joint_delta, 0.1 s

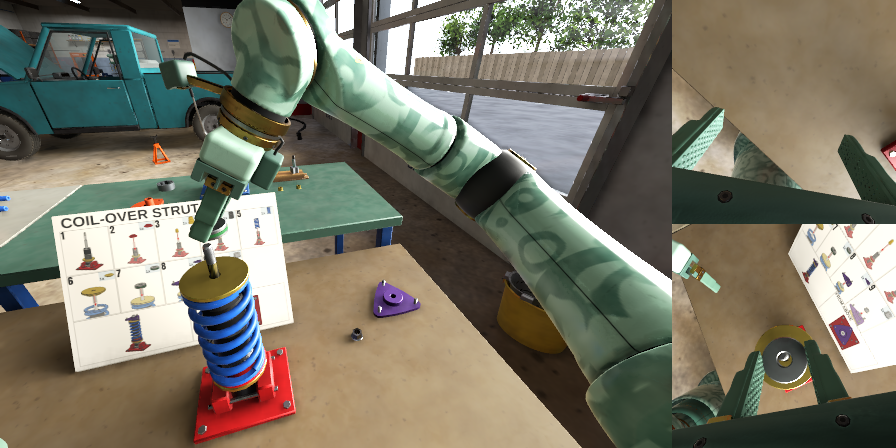R joints 113 34 -62 101 -118 108 -25, 551 -77 352, 27 45 -85, 87 -50 1, 39. L joints 118 53 -103 113 127 -101 111, 502 239 138, 0 0 -100, 35 -94 0, 110. Torso joints 179. Base. Head -33 30. Camera 218 -48 516, 73 -47 -50, -54 -84 0

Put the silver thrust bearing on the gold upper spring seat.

R492491499508494492517490 B500500500
